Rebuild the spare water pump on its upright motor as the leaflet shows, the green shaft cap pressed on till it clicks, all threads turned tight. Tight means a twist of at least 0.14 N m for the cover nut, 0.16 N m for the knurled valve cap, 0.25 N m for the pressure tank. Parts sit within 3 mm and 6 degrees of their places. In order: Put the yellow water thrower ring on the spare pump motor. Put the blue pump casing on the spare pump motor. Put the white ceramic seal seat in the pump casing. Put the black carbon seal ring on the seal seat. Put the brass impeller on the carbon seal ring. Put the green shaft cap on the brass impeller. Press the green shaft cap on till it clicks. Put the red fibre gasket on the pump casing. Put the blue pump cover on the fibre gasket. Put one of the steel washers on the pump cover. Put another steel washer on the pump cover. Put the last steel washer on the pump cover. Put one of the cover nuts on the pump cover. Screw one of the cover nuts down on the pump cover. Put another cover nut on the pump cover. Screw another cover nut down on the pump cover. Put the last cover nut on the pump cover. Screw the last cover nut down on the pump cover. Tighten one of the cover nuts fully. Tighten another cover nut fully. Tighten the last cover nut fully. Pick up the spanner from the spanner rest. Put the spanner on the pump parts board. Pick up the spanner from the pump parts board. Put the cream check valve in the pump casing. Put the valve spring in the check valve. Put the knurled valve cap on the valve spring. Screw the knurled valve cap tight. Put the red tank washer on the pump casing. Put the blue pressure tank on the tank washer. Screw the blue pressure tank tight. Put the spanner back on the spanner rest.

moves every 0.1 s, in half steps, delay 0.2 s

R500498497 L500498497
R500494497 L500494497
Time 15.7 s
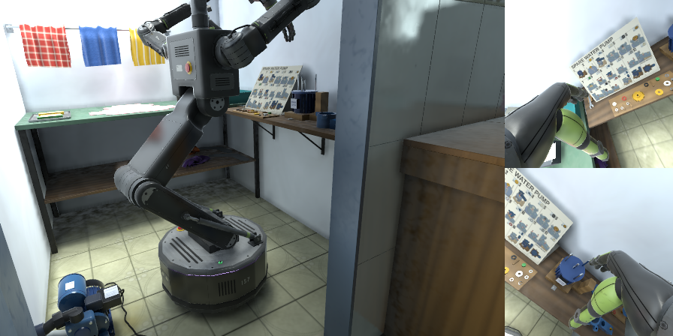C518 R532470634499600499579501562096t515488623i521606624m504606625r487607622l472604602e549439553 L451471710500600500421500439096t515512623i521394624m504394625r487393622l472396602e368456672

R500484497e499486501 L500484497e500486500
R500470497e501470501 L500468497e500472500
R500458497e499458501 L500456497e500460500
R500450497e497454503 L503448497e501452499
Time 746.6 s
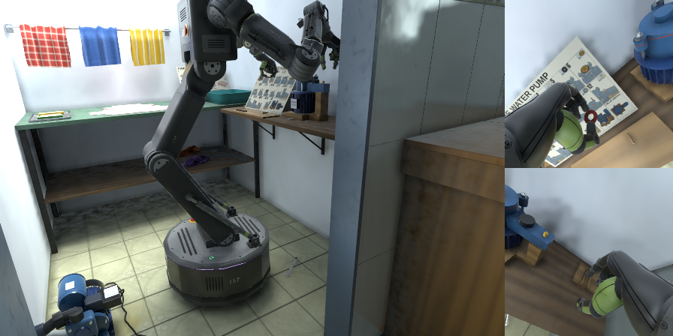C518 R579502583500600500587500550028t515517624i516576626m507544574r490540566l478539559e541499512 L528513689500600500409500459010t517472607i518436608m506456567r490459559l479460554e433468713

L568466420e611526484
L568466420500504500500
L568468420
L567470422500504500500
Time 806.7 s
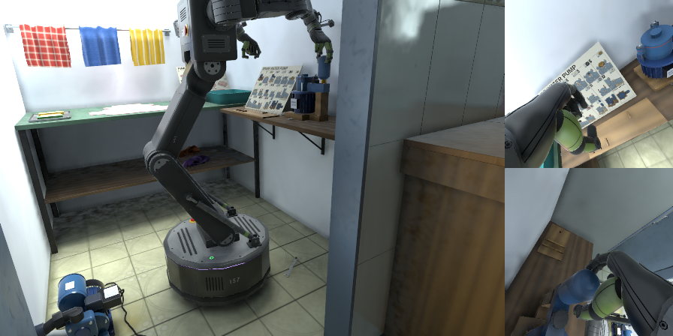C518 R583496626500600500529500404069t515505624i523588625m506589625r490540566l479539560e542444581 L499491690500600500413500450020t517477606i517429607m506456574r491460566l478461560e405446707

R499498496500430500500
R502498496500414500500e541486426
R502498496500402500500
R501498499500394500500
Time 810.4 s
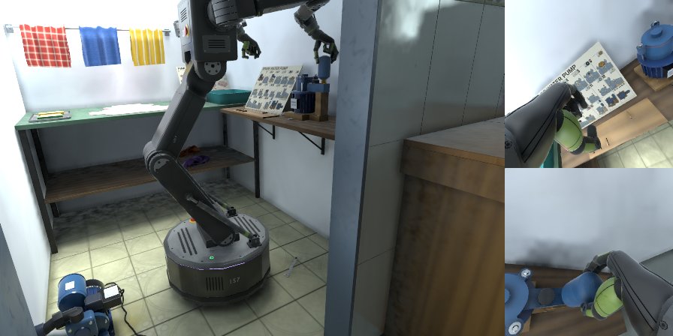C518 R584496627501600500600499502048t506514624i526575625m507578625r490540558l479540553e556439549 L499491691500600500414500450020t517477606i517429607m506456574r491460566l478461560e405446707

Rt504508500i499496499m499495499r500500501l500500501
Rt499499500i500501500m500501500
Rt499496500i499503500m500503500
Rt499494499i499505500m500505500
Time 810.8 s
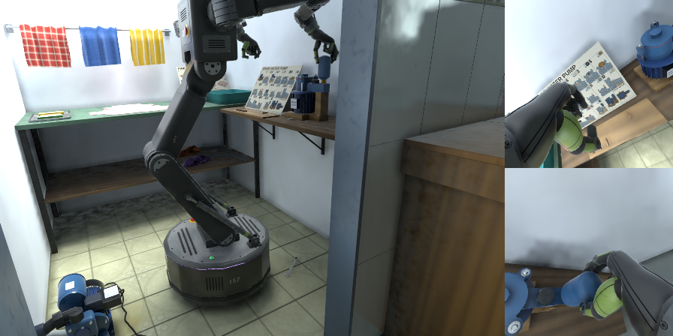C518 R584496626501600500600499502050t507513624i527576625m507579626r490541558l478540552e556439548 L499491690500600500413500450020t517477606i517429607m506456574r491460566l478461560e405446707

Rt504489500i499512500m500513500r500500503l500500502
Rt506493500i498512499m500508499r500500504
Rt507498501i498507500m499504500l501498503
Ri498500500l501498503
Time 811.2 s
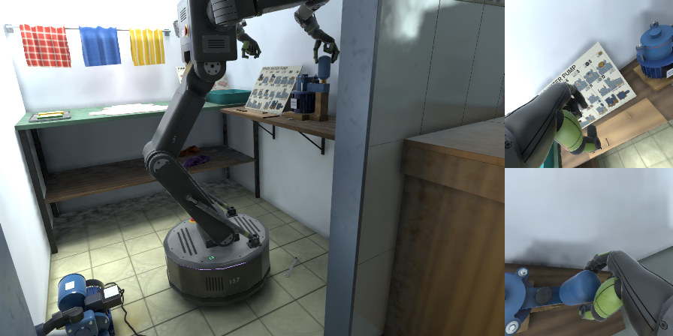C518 R584496626500600500600500500068t508504624i526586626m507588626r490540560l478540554e556439549 L499491690500600500413500450020t517477606i517429607m506456574r491460566l478461560e405446707

Rt503502500m499499500r500500502l501499503
Rt502501500l500500502
Rr500500502
Rr500500502l500500502
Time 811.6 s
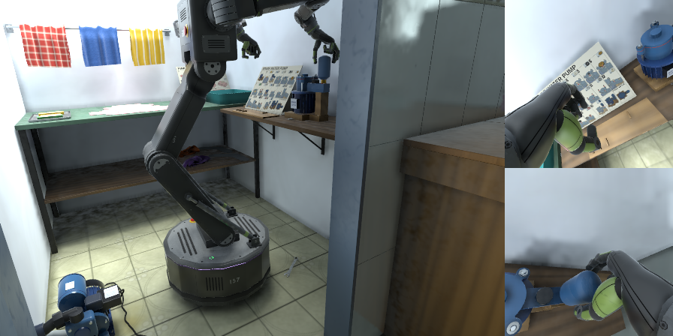C518 R584496626500600500600500500069t514505624i523588625m506589625r491540564l479539558e556439549 L499491690500600500413500450020t517477606i517429607m506456574r491460566l478461560e405446707

hold
Rr500500502
R499498499
R500498500
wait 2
R499494496t500499500i500501500m500501500
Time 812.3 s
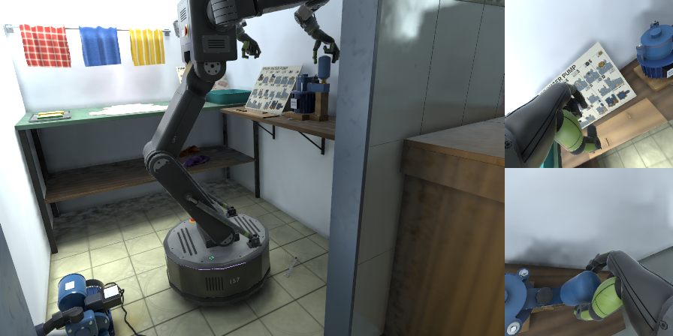C518 R584496626500600500600500500069t515505624i523588625m506589625r491540566l479539560e556439549 L499491690500600500413500450020t517477606i517429607m506456574r491460566l478461560e405446707

R499478496i500502500m500502500
R499458496
R497442497m500501500
R496434496e492464500
R488436489500494500500e492460488
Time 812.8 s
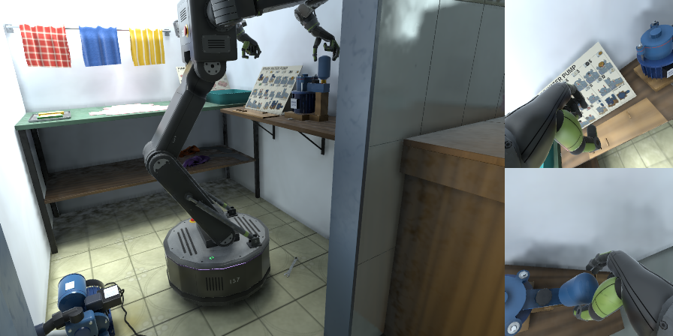C518 R584491626500600500600500500071t514504624i523590625m506590625r491540566l479539560e555436549 L499491690500600500413500450020t517477606i517429607m506456574r491460566l478461560e405446707

R474448477500488500500e497470473
R451478460500476500500
R434506447500466500500
R430518442500464500500
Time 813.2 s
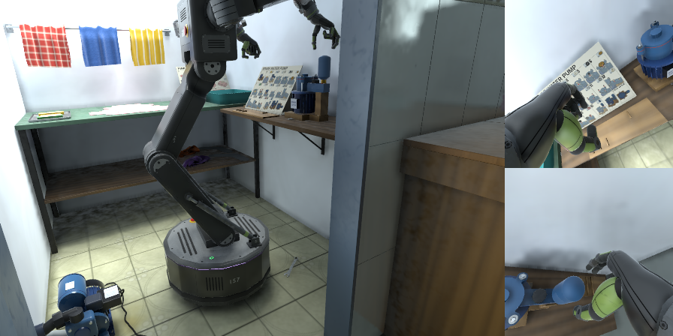C518 R578479622501600500600499509071t514504624i523590625m506590625r491540566l479539560e555430542 L499491691500600500414500450020t517477606i517429607m506456574r491460566l478461560e405446707

R434518447500466503500
R446514460500472503500e499504450
R462510472499480501500
R481504485500490500500
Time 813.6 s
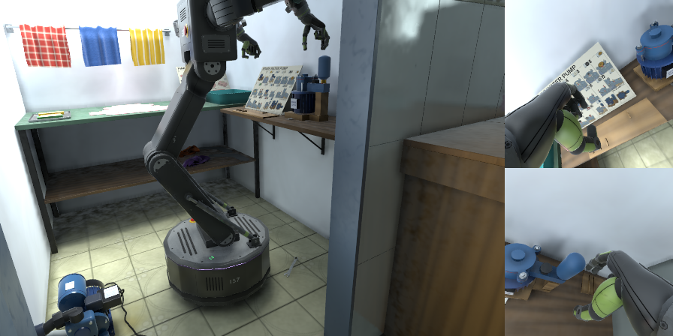C518 R566482612500600500595500531071t514504624i523590625m506590625r491540566l479539560e556432527 L499490690500600500413500450020t517477606i517429607m506456574r491460566l478461560e405446707

hold
hold
hold
L484506509500496500500t500499500
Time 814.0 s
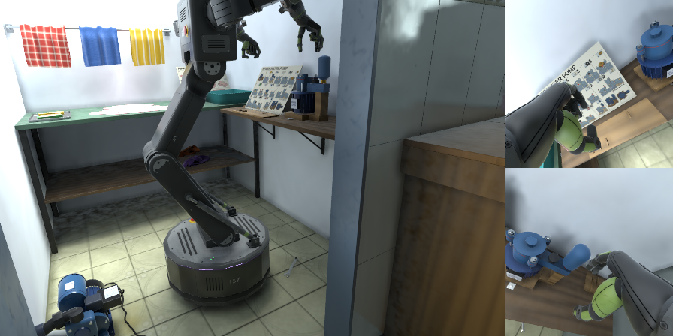C518 R562484610500600500593499537071t514504624i523590625m506590625r491540566l479539560e556432525 L499491690500600500414500450020t517477606i517429607m506456574r491460566l478461560e405446707

L465518524500490500500t500496499i500504499m500500499r500500499l501500499
L444530537500486500500t500497500i500503500m500501500r499500500l501500500
L432536547501484499500t501495499i501505499m500500499r500500499l501500499
L425542554501482499500t500501501i500500501m500500501r500500501l500500501
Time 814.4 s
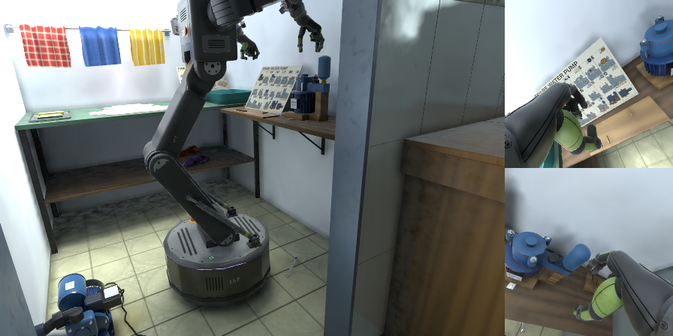C518 R563484610500600500593500537071t514504624i523590625m506590625r491540566l479539560e556432525 L494494694500600500416500446017t517475606i517430607m506456574r491460566l479461559e397439701

L423544558500480500500t501497499i501504499m500500499r500500499l500500499e445462445
L422544559500480500500t500502501i500499501m500500501r500500501l500500501
L422546557501480501500
L424558544501478501500
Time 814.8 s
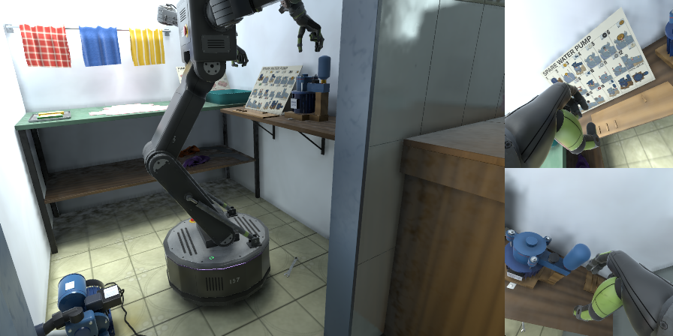C518 R562483610500600500593500537071t514504624i523590625m506590625r491540566l479539560e556432525 L478503706500600500424500435013t517473606i518434607m506456574r490460566l479461559e385430689

L430570530500474500500
L441582509500470500500
L451592490503470500500
L457596479503470500500
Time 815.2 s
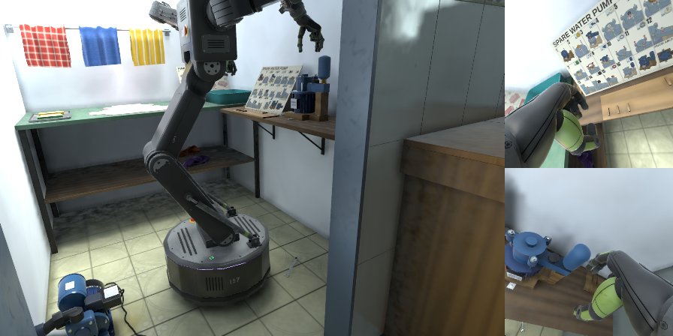C518 R562483610500600500593500537071t514504624i523590625m506590625r491540566l479539560e556432525 L463517715500600499437500423015t517475607i518432608m506456574r490460567l479461560e381432685

L460596479501468501500
L459598481501468501500e514560528
L459598481501468501500e529550538
L459596481501468501500e560536559
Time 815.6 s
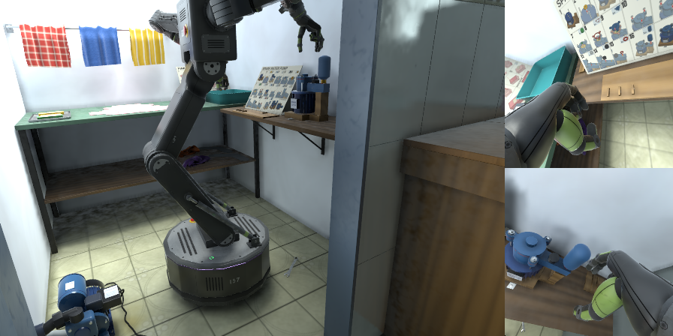C518 R562483610500600500593500537071t514504624i523590625m506590625r491540566l479539560e556432525 L454538712500600500456500410016t517475607i518432608m506456574r490460567l479461560e382445690

L457596479500468500500e596528575
L460596477500464500500e623540580
L468596470500460500500
L477592462501456499500e636588547
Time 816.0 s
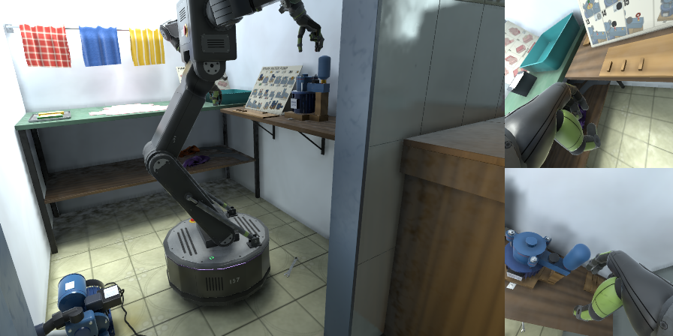C518 R562484610500600500593500537071t514504624i523590625m506590625r491540566l479539560e556432525 L445560708500600500479500402016t517475607i518432608m506456574r490460567l479461560e401453705

L484588455503452500500e611600522
L487574455500456500500e564590499
L489556464499466501500e515568487
L492544473499474501500e487558479
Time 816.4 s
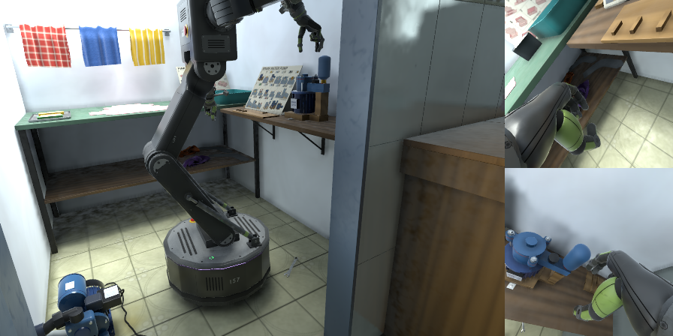C518 R563484610500600500593500537071t514504624i523590625m506590625r491540566l479539560e556432525 L440580700501600500511500401016t517475607i518432608m506456574r490460567l479461560e423472710

L490544471500474500500e476558473
L492554467500468500500e471568464
L489564461500464500500e467580451
L488572457500460500500e465586440
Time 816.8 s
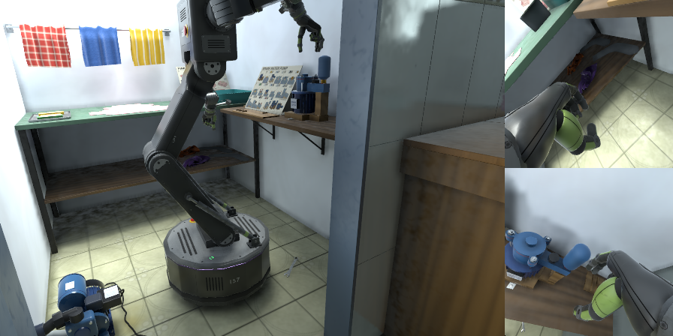C518 R562483610500600500593500537071t514504624i523590625m506590625r491540566l479539560e556432525 L438591694500600500532500405016t517475607i518432608m506456574r490460567l479461560e419485705

L487582453500454500500e467590425
L487584453500450500500e472590415
L488574457500450500500e482578417
L495560464501450499500e491562427
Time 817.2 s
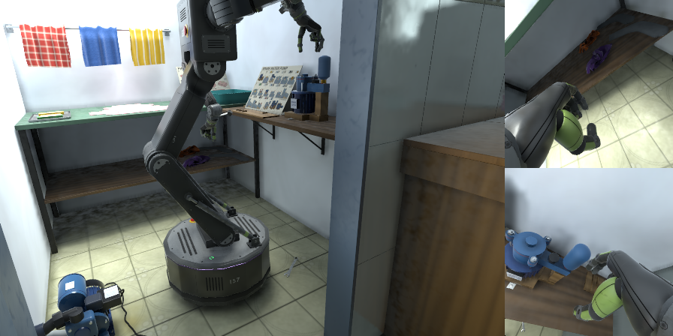C518 R562483610500600500593500537071t514504624i523590625m506590625r491540566l479539560e556432525 L436608684500600500560500420016t517475607i518432608m506456574r490460567l479461560e412504689

L500544473501450499500e498550435
L504534480500448500500e501544438
L505532482500446500500e506540438
L507532481500446500500e513540440
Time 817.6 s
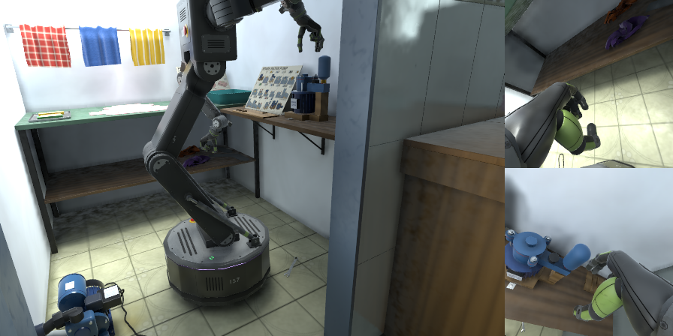C518 R562483610500600500593500537071t514504624i523590625m506590625r491540566l479539560e556432525 L435620678500600500586500448016t517475607i518432608m506456574r490460567l479461560e411516674

L507532481501446499500e520538439
L507532483501446499500e527534441
L505532482500446500500e536532444
L508530482500448500500e540528451
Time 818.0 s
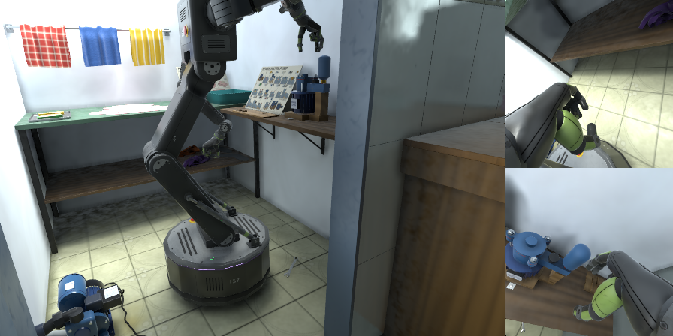C518 R562483610500600500593500537071t514504624i523590625m506590625r491540566l479539560e556432525 L436628674500600500599500487016t517475607i518432608m506456574r490460567l479461560e415524661

L507524483500456500500e536520462
L503518489501468499500e528512475
L500508494
hold
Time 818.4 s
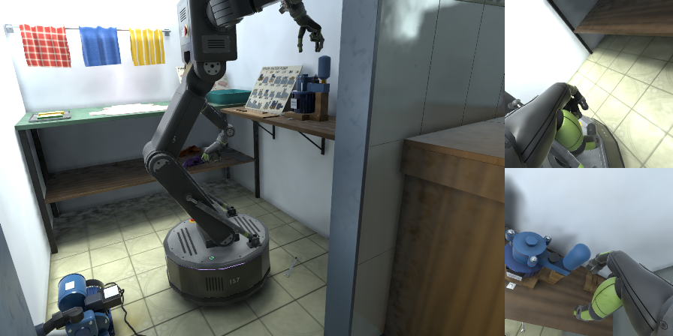C518 R562484610500600500593500537071t514504624i523590625m506590625r491540566l479539560e556432525 L438634671500600499597500522016t517475607i518432608m506456574r490460567l479461560e423528653

L500498500500500500500
hold
hold
hold
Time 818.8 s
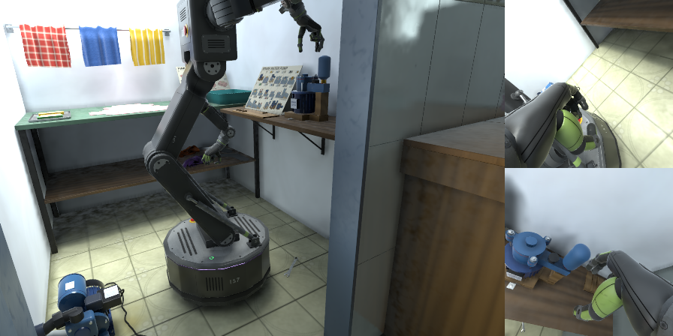C518 R562484610500600500593500537071t514504624i523590625m506590625r491540566l479539560e556432525 L438635671500600500597500526016t517475607i518432608m506456574r490460567l479461560e423529653

hold
L500498500
L501498501
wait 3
B500500498
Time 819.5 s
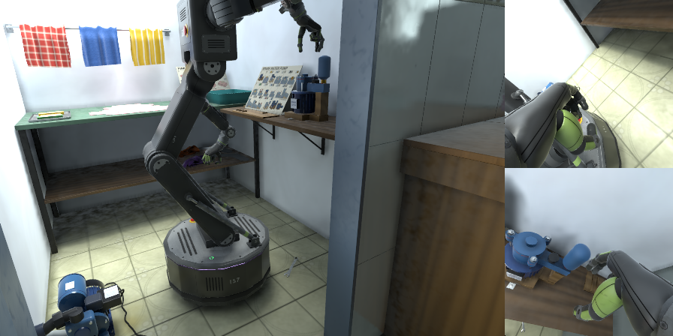C518 R562484610500600500593500537071t514504624i523590625m506590625r491540566l479539560e556432525 L438635671500600500597500526016t517475607i518432608m506456574r490460567l479461560e423529653

B499499492
B497497482
B496494470
B494492460
B493491450
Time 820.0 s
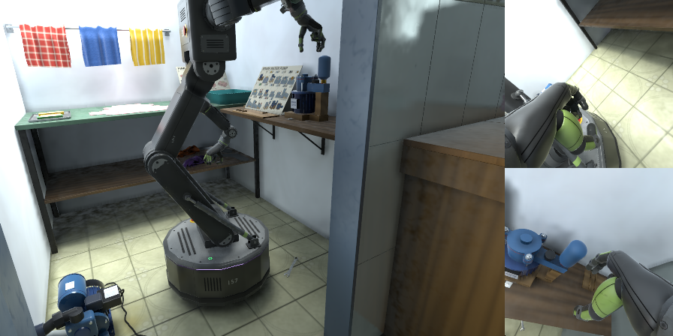C518 R563484603500600500595500532071t514504624i523590625m506590625r491540566l479539560e552432518 L442635670500600499598500521016t517475607i518432608m506456574r490460567l479461560e427529653

B492490442
B491489434
R497498500 B489488429
B488487424
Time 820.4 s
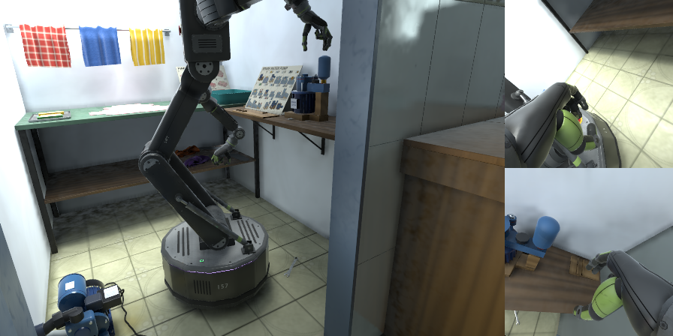C518 R564484578500600500599500516071t514504624i523590625m506590625r491540566l479539560e539432497 L455635665500600500600500504016t517475607i518432608m506456574r490460567l479461560e437529650

B488487421
B488486420
B488486420
B489487422
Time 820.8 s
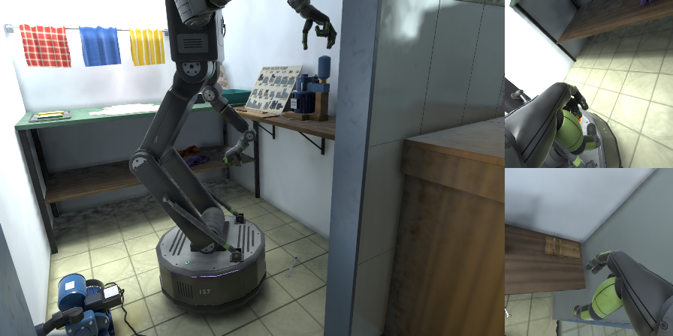C518 R557483545500600500600500493071t514504624i523590625m506590625r491540566l479539560e514432472 L472635654500600500598500481016t517475607i518432608m506456574r490460567l479461560e451529644

B489488425
B490488430
B491489437
B492490444
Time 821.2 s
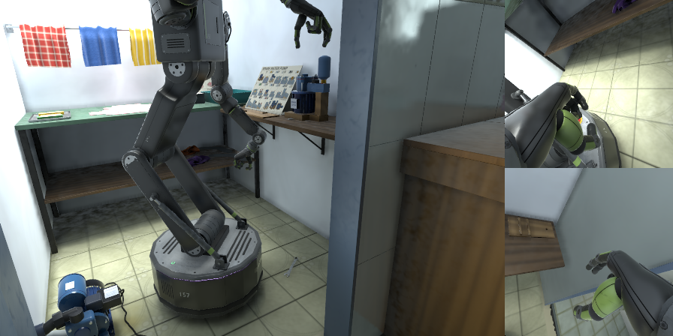C518 R544483515500600500596500471071t514504624i523590625m506590625r491540566l479539560e486432453 L485635641500600500592500460016t517475607i518432608m506456574r490460567l479461560e463529636

B493492453
B495494463
B497496474
B498497485
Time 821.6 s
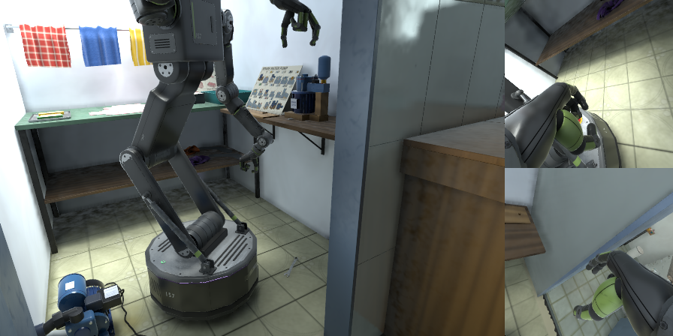C518 R532483497501600500590500457071t514504624i523590625m506590625r491540566l479539560e465432445 L492634630500600500585500447016t517475607i518432608m506456574r490460567l479461560e469529629

B501498492
B510498487
B523496471
B536493454
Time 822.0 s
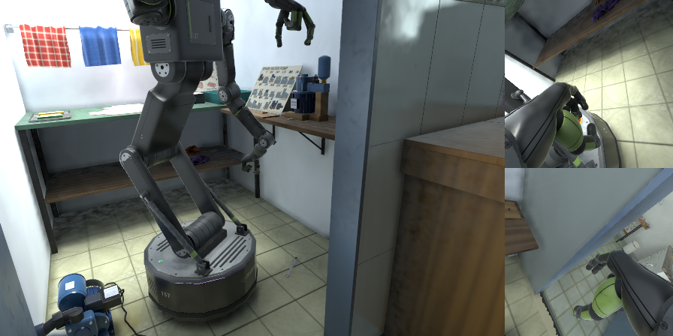C518 R529483493501600500589499454071t514504624i523590625m506590625r491540566l479539560e461432442 L495635627500600500583500443016t517475607i518432608m506456574r490460567l479461560e472529626

B546491441
B551489435
B551489434
B547490438
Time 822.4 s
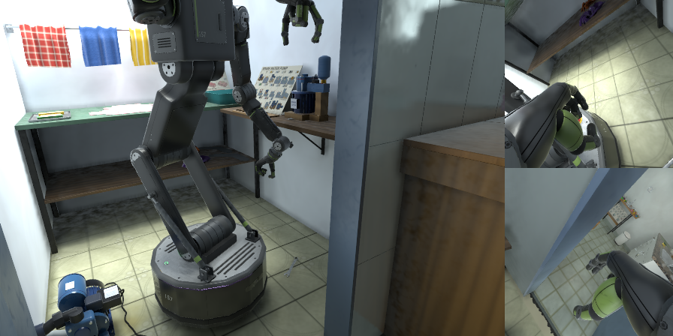C518 R532484466500600500580500440071t514504624i523590625m506590625r491540566l479539560e456432427 L520635604499600500572500431016t517475607i518432608m506456574r490460567l479461560e497529607

B539492448
B528494462
B515497480
hold
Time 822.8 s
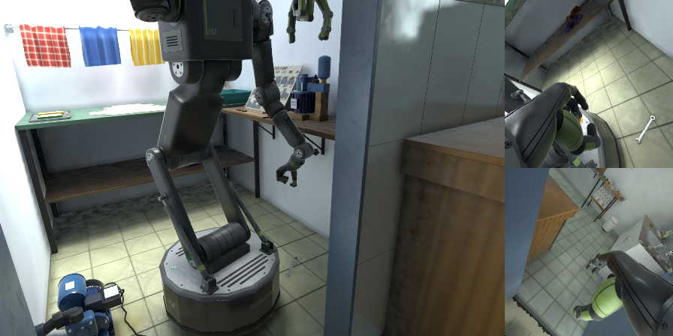C518 R530484439500600500570500428071t514504624i523590625m506590625r491540566l479539560e448432414 L539635578499600500561501420016t517475607i518432608m506456574r490460567l479461560e516529585

hold
hold
hold
hold
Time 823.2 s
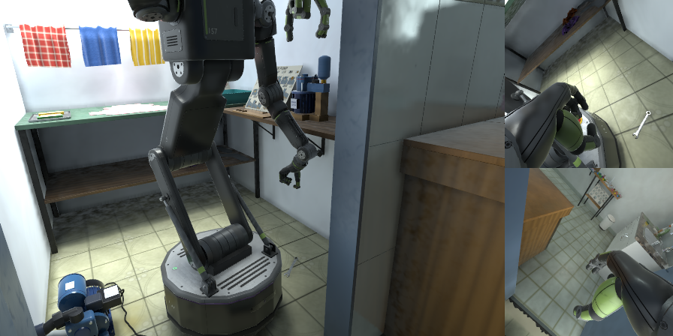C518 R528483440501600500569499428071t514504624i523590625m506590625r491540566l479539560e448432414 L539635577500600500560500420016t517475607i518432608m506456574r490460567l479461560e517529584

hold
hold
hold
hold
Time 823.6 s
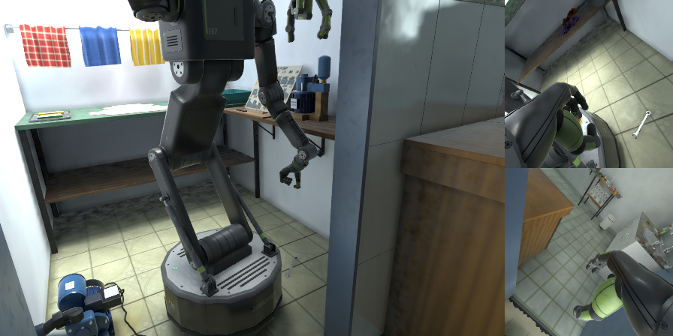C518 R529484438500600500569500428071t514504624i523590625m506590625r491540566l479539560e448432414 L540635577499600500560500420016t517475607i518432608m506456574r490460567l479461560e518529584

R499500501 L499500501
R499508499e500510500 L500508500e500510500
R497518500e500520500 L500518500e500520500
R497528500e500530500 L500528500e499532501
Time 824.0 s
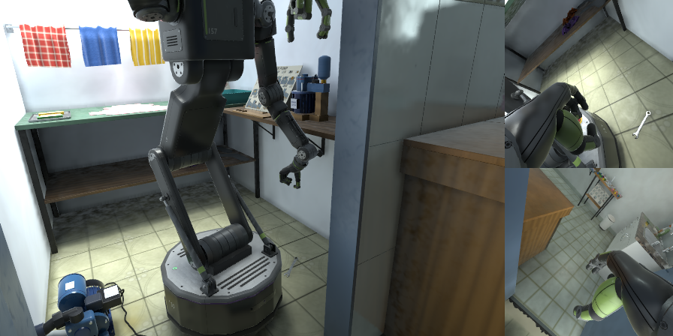C518 R529484439500600500569500428071t514504624i523590625m506590625r491540566l479539560e448433414 L540635577500600500560500420016t517475607i518432608m506456574r490460567l479461560e518529583

R497534503e500538500 L499536501e499538501
R497544503e500546500 L497544500e502544496
R499552501e501548499 L497552500e505544488
R499548501e501546499 L500548500e503542492
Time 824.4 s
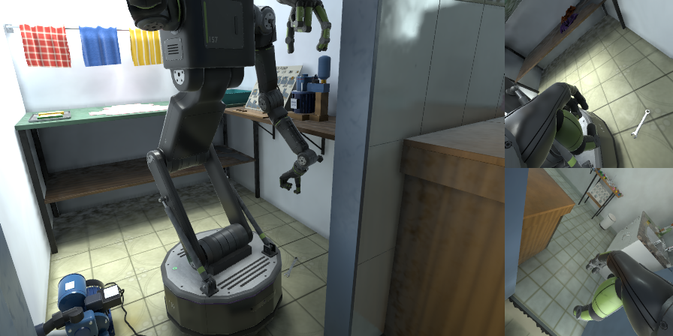C518 R529492439500600500569500427071t514504624i523590625m506590625r491540566l479539560e448441413 L540644577499600500560500420016t517475607i518432608m506456574r490460567l479461560e518537583

R497542500e500542500 L500540500e500542500
R497538500e500540500 L500538500e500542503
R497538500e500542500 L499540501e500542500
R499540501e500542500 L500542500e501542499
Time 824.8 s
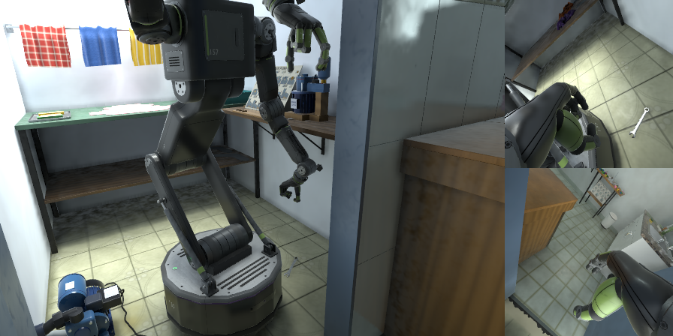C518 R529503439500600500569500428071t514504624i523590625m506590625r491540566l479539560e448450413 L540654577499600500560500420016t517475607i518432608m506456574r490460567l479461560e518546582

R499540501e500542500 L499540499e500542503
R499540501e500542500 L500540500e499542501
R497542500e500542500 L500540500e499542499
R499540499e500542500 L499540499e500542500
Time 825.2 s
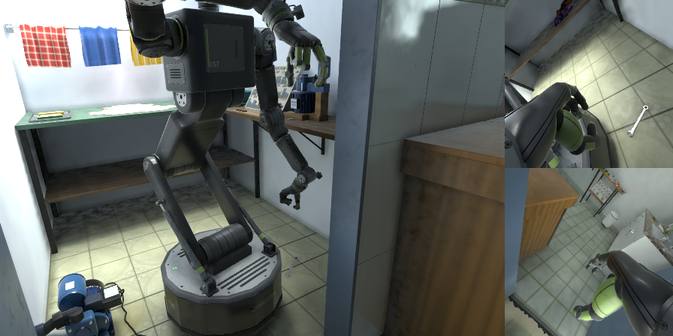C518 R529512439500600500569500427071t514504624i523590625m506590625r491540566l479539560e448459413 L540663577500600500560500420016t517475607i518432608m506456574r490460567l479461560e518555582

R500540500e500542500 L499540499e500542500
R500538500e500542500 L500538500e500542503
R499540501e500542500 L500540500e500542503
R497540500e500542500 L500540503e500542503
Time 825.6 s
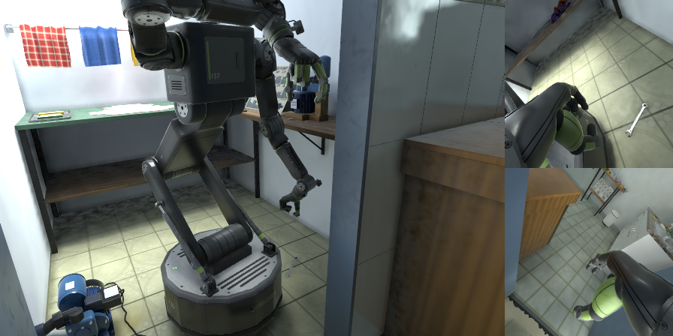C518 R529521439500600500569500428071t514504624i523590625m506590625r491540566l479539560e448468413 L540672577500600500560500420016t517475607i518432608m506456574r490460567l479461560e518564582

R499540499e500542500 L500540500e499542501
R499542499e500542500 L500540500e500542500
R500542500e500542500 L500542500e499542499
R500542500e500542500 L500542500e500542500
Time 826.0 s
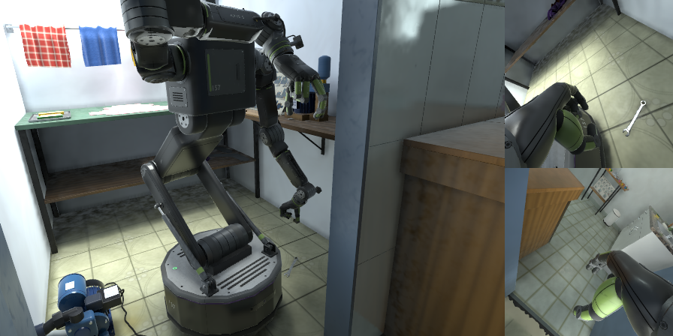C518 R529530439500600500569500427071t514504624i523590625m506590625r491540566l479539560e448477413 L540681577500600500560500420016t517475607i518432608m506456574r490460567l479461560e518574582

R500540500e500542500 L499540499e499542501
R499540501e500542500 L500538500e499542501
R497536500e500540500 L500536500e498540504
R499528499e499536501 L500528500e495538512
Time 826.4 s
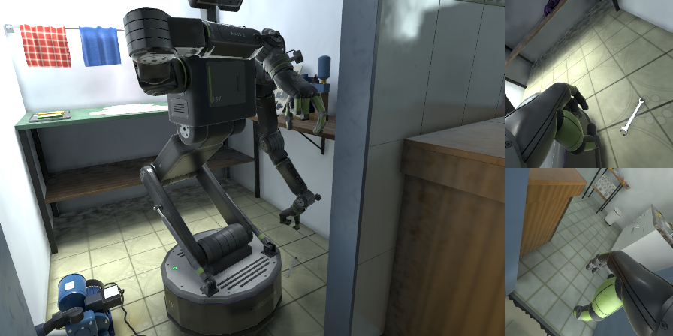C518 R529539439500600500569500427071t514504624i523590625m506590625r491540566l479539560e448486413 L540690577500600500560500420016t517475607i518432608m506456574r490460567l479461560e518583582

R500518500e499524501 L499518501e495528512
R500508500 L499508501e497514505
hold
hold
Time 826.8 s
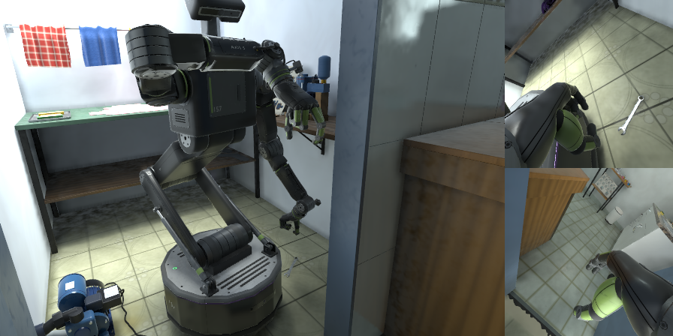C518 R529543439500600500569500428071t514504624i523590625m506590625r491540566l479539560e448492414 L540694577500600500560500420016t517475607i518432608m506456574r490460567l479461560e517589584

hold
hold
R500504500 L500504500
R500512500e500512500 L500512500e501512499
R500522500e500524500 L500522500e501524501
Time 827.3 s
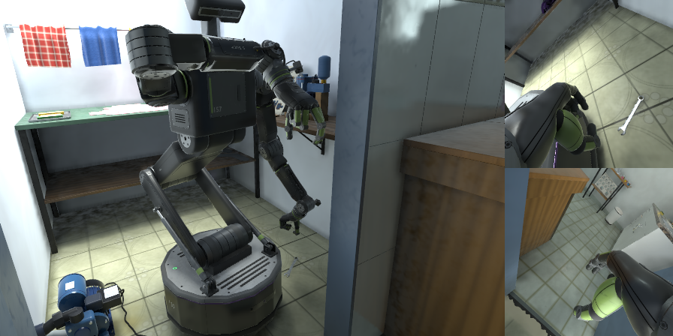C518 R529543439500600500569500427071t514504624i523590625m506590625r491540566l479539560e448492414 L540694577500600500560500420016t517475607i518432608m506456574r490460567l479461560e518589583

R499534499e500536500 L500532500e500536503
R499542499e500542500 L500542500e500542497
R499552499e501548499 L500552500e503546489
R500550500e501548499 L500550500e503544492
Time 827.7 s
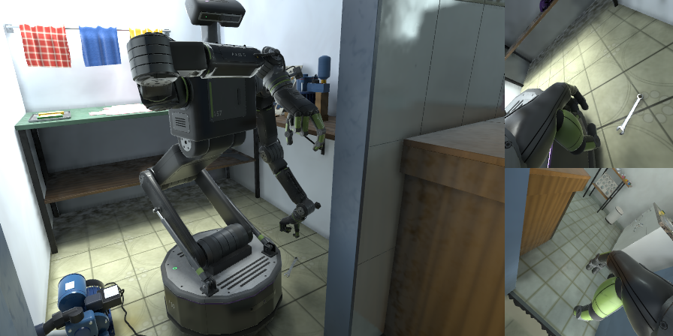C518 R529549439500600500569500428071t514504624i523590625m506590625r491540566l479539560e448499414 L540700577500600500560500420016t517475607i518432608m506456574r490460567l479461560e518595583

R500546500e500546500 L499544499e502544496
R500542500e500544500 L499542499e501542499
R499538499e500540500 L500538500e499540501
R499540499e500540500 L501538499e500540500
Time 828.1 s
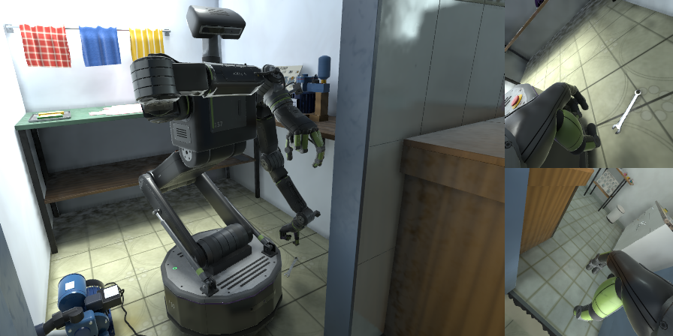C518 R529560439501600500569500427071t514504624i523590625m506590625r491540566l479539560e448509413 L540711577499600500560500420016t517475607i518432608m506456574r490460567l479461560e518605582

R500540500e500540500 L500538500e499540501
R500542500e500542500 L500540500e500542500
R500538500e500540500 L500538500e500542503
R499540499e500542500 L500540500e500542500
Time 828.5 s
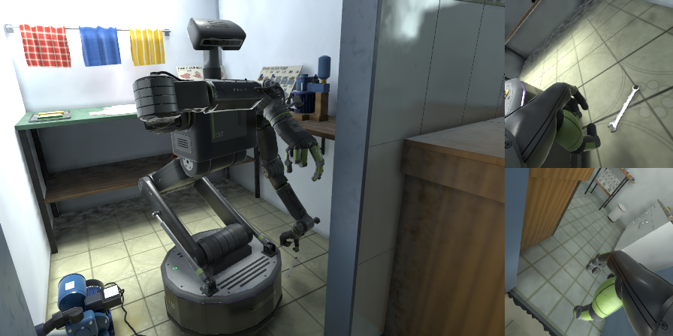C518 R529569439500600500569500428071t514504624i523590625m506590625r491540566l479539560e448518413 L540720577500600500560500420016t517475607i518432608m506456574r490460567l479461560e518614582

R499540499e500542500 L500542500e501542499
R500542500e500542500 L499542499e500542500
R500542500e500542500 L501542499e500542500
R500540500e500542500 L500538500e500542503
